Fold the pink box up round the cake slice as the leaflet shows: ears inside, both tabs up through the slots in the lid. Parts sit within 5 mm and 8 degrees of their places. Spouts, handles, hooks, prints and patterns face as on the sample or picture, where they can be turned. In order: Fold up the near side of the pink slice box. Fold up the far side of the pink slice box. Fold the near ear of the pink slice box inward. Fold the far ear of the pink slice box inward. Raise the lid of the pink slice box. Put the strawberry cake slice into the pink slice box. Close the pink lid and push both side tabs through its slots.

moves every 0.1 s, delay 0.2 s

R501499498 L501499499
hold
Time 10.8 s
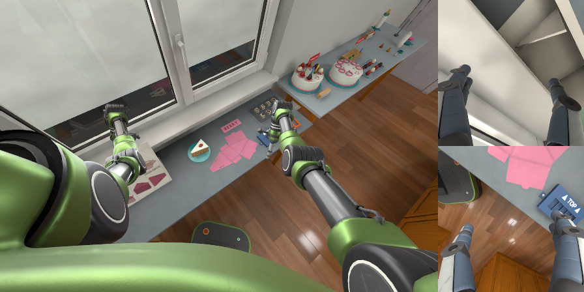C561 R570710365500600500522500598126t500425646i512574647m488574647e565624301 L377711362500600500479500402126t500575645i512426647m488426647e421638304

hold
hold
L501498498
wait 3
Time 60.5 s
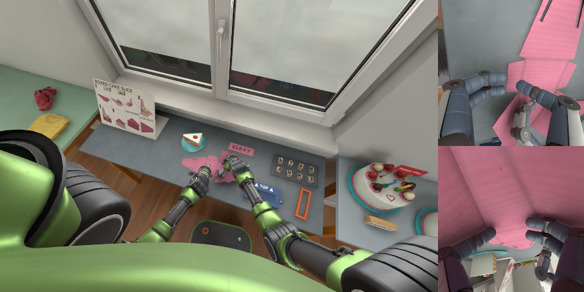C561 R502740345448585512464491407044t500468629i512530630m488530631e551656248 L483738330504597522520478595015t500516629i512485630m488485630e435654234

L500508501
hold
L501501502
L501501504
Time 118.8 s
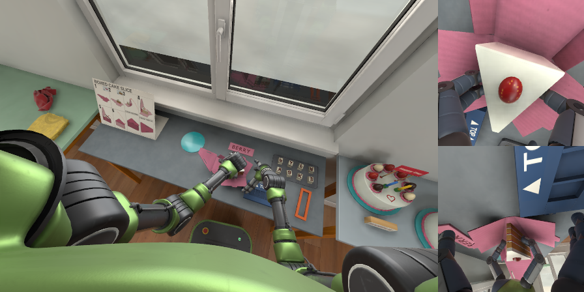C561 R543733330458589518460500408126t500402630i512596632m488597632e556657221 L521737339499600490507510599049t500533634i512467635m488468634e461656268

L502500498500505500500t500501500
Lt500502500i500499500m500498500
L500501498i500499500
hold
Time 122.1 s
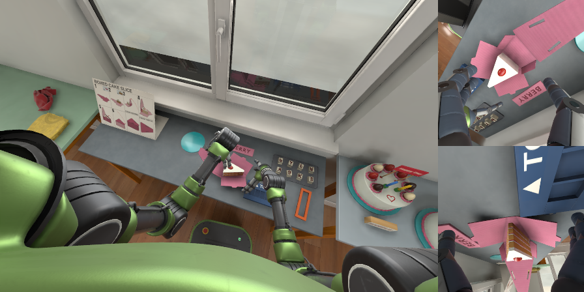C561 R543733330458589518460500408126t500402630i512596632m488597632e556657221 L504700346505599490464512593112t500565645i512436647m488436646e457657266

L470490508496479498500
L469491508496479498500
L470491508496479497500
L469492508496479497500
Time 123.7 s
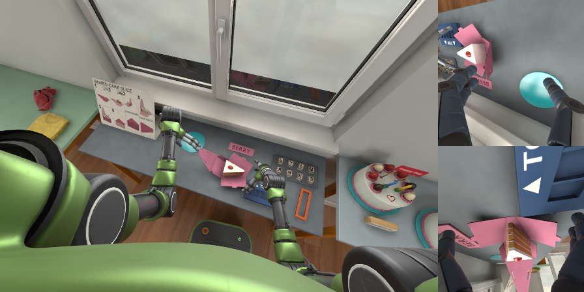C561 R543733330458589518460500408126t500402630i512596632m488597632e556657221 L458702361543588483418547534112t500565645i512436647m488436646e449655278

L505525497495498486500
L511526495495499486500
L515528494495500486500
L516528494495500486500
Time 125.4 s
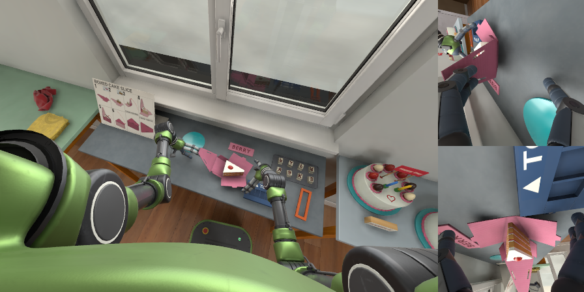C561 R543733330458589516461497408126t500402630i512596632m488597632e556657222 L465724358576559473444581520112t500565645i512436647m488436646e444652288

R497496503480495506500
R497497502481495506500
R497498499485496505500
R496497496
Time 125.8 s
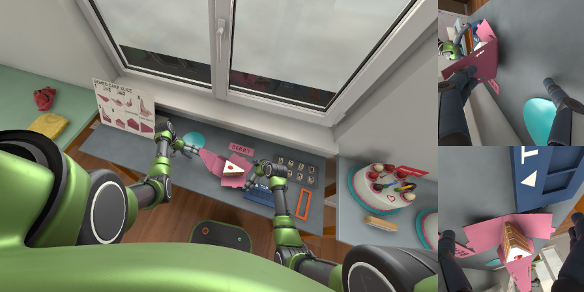C561 R542732330451587496465477409126t500402630i512596632m488597632e556658233 L465724358576559473444581520112t500565645i512436647m488436646e444652287

R495497495498500501500
R494499494506502498500
R493502494512503496500
R493505495516504496500
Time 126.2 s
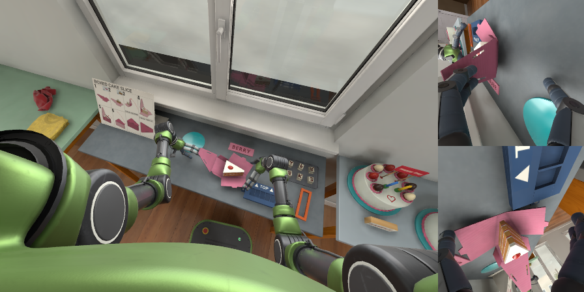C561 R541731329448584483469464412126t500402630i512596632m488597632e557657239 L465724358576559473444581520112t500565645i512436647m488436646e444652287

R494508497518504496500i500496502m500497502
R495509499519504496500m500496502
R496509501518504495500m500496502
R497507502515504495500t500503502i500499501m500501500
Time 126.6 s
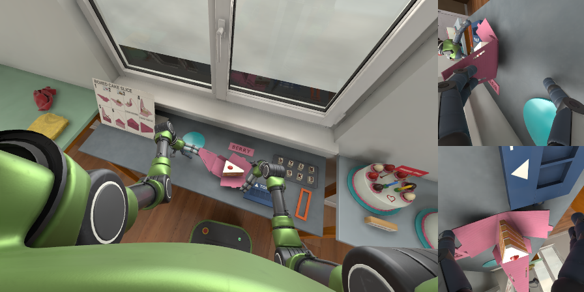C561 R538733329451587500464480409126t500402630i512596633m488597632e556658229 L465724358576559473444581520112t500565645i512436647m488436646e444652287

R497505502512503496500t500506504i500497502m500499500
R498502502508502498500t500508505i500495504m500496502
R499499501505501499500t500505503m500491505
R500497501t500505504i500495504m500496503
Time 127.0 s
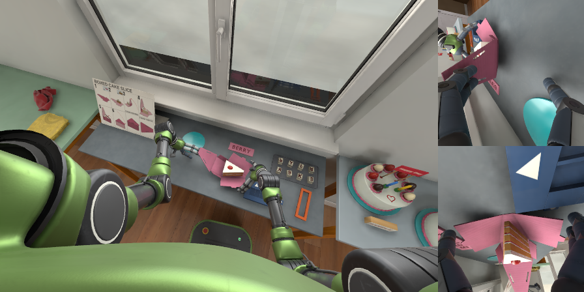C561 R537735330457589518460499408126t500404632i512592635m488595634e557657222 L465724358576559473444581520112t500565645i512436647m488436646e444652288

R501495501501500501500i500497502m500495503
R501495501t500504503m500501500
Rt500501500i500498501m500498501
R501497500t500504501i500495502m500495502
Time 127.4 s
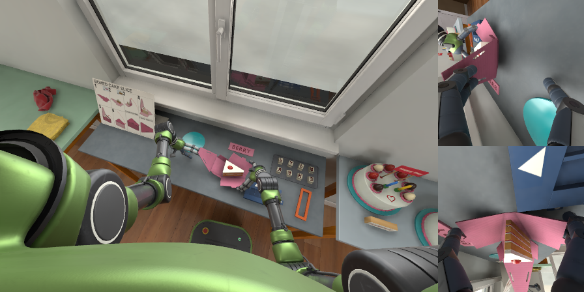C561 R537735331458588522459503409126t500410636i512587639m488589637e557657221 L465724358576559473444581520112t500565645i512436647m488436646e444652288

Rt500508504i500492504m500490505
R500499499t500509505i500491505m500491505
Rt500506503i500494503
Rt500504502i500496502m500495503
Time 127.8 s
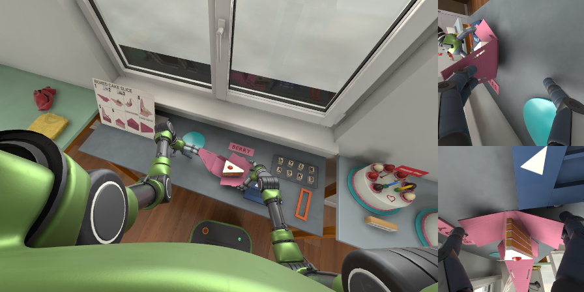C561 R537734331457588522459503409126t500415638i512582641m488585639e557657221 L465724358576559473444581520112t500565645i512436647m488436646e444652287

Rt500510506i500489506m500488507
Rt500510506i500489504m500487507
R501497500498500501500t500501502i500501500m500497502
R501494499495499501500t500504502i500497500m500493503
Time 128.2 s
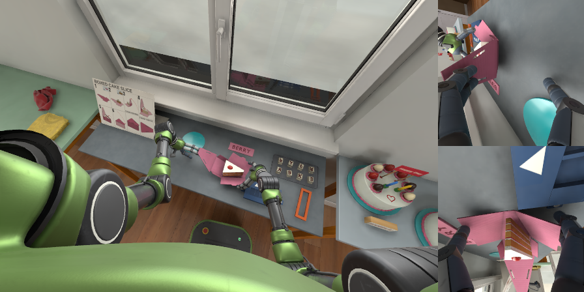C561 R537734331457588522459503409126t500422642i512575645m488579643e557657221 L465724358576559473444581520112t500565645i512436647m488436646e444652288

R502488499490498502500t500503502m500496502
R502482499486497503500t500504502m500496502
R503480501483497505500
R504481503481497505500m500499500
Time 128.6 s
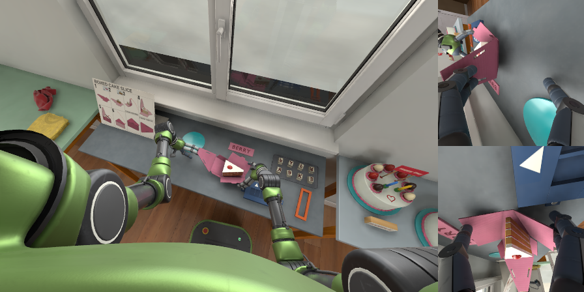C561 R537732331456588517460498408126t500425645i512570647m488573647e556657222 L465724358576559473444581520112t500565645i512436647m488436646e444652288

R505485508480498505500t500498499i500506498m500503498
R506489512479498506500t500487493i500517493m500514493
R506492514479499506500t500492496i500511496m500509496
R506494515479499506500t500489494i500512494m500512494
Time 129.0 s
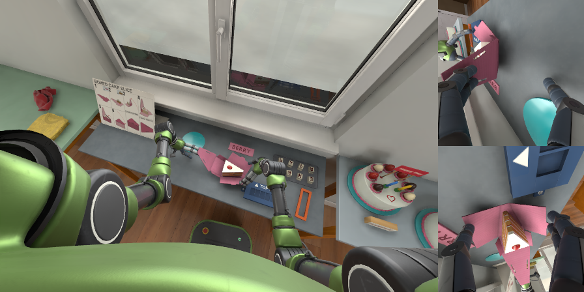C561 R539726332451587497463476410126t500427646i512569647m488571647e556658232 L465724358576559473444581520112t500565645i512436647m488436646e444652288

R505495515480500506500t500494496m500506496
R505496513480500506500i500505497
R504497511480501507500t500498498
R503498508481501507500
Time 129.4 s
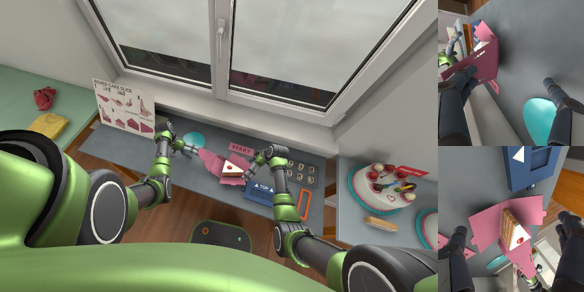C561 R540724336444579475467452419126t500415640i512583641m488584641e558655251 L465724358576559473444581520112t500565645i512436647m488436646e444652287

R502499507481502508500
R501500504482502507500
R499500501486501506500
R498500496491500504500
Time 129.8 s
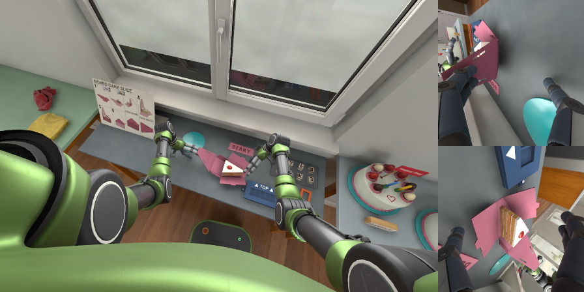C561 R541723339437566459472431433126t500413638i512586639m488586639e561650268 L465724358576559473444581520112t500565645i512436647m488436646e444652287

R496501491
R494502487
R493501485t500501501
R492500486500500500500
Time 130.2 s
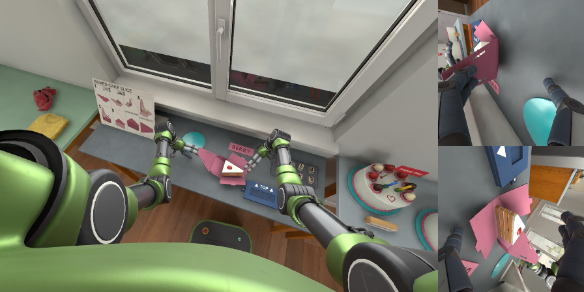C561 R541722340433557452475422442126t500412637i512586639m488586639e562645276 L465724358576559473444581520112t500565645i512436647m488436646e444652287

R492499488501501499500
R493498491502501498500
R496497494
hold
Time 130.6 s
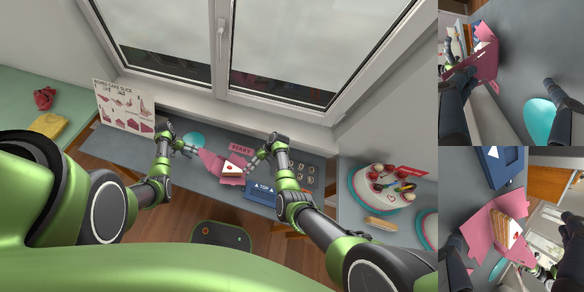C561 R538722336434558452474423442126t500413638i512586639m488586639e561648271 L465724358576559473444581520112t500565645i512436647m488436646e444652287

R500499498
hold
hold
hold
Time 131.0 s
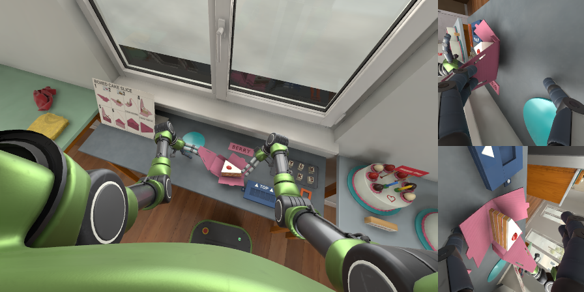C561 R537722335434559453473424441126t500413638i512586639m488586639e560650268 L465724358576559473444581520112t500565645i512436647m488436646e444652287

hold
R500499498
hold
R501499498
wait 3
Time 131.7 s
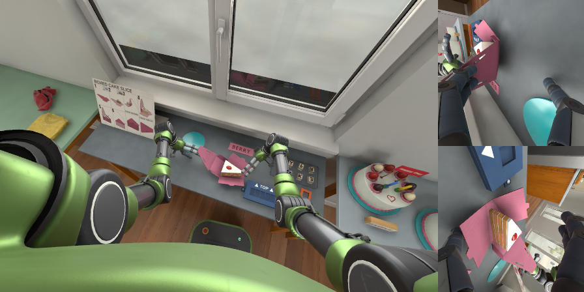C561 R538722335434559453473424441126t500413638i512586639m488586639e560650268 L465724358576559473444581520112t500565645i512436647m488436646e444652287

R500498499
R499496498
R498493497
R497490496
R497487495
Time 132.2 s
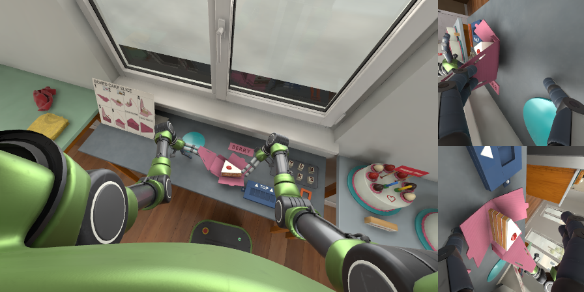C561 R537721334434559453473424441126t500413638i512586639m488586639e560650267 L465724358576559473444581520112t500565645i512436647m488436646e444652287

R496485493
R495486492
R494487492501500500500t500496497i500504497m500504497
R495492493503500499500t500492494i500507495m500507495
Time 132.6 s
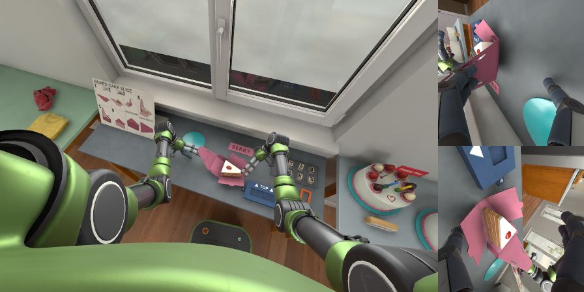C561 R536717333434559454473424441126t500413638i512586639m488586639e560651265 L465724358576559473444581520112t500565645i512436647m488436646e444652287

R496498494506500497500t500492493
R497506493511500495500t500493494
R497512492516501493500t500499499
R497515491519501492500
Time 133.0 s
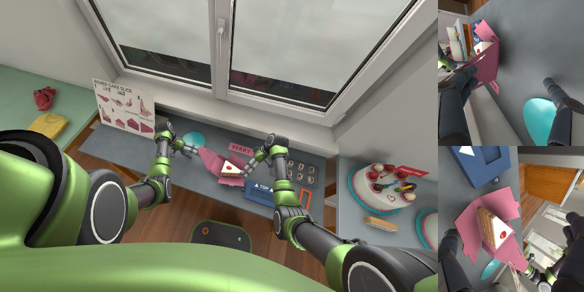C561 R535715331436563456471427438126t500406632i512591635m488592635e559653260 L465724358576559473444581520112t500565645i512436647m488436646e444652287

R497516491520501492500t500501501
R498517493521501492500t500501501
R498518495521501493500
R499519496521501493500
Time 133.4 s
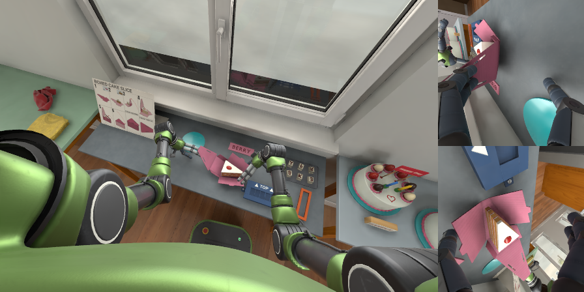C561 R534720329442577473464446424126t500405632i512592635m488592634e557656247 L465724358576559473444581520112t500565645i512436647m488436646e444652287

R499519497521502493500
R499519498521502494500
R499518499520502494500
R499517499519502495500
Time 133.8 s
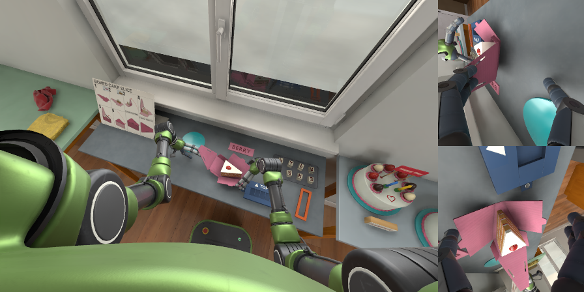C561 R533727329449586494459470414126t500406633i512592635m488592634e556658233 L465724358576559473444581520112t500565645i512436647m488436646e444652287

R500516500518503495500
R500513501515503496500
R500510501511502497500
R500506500507501499500
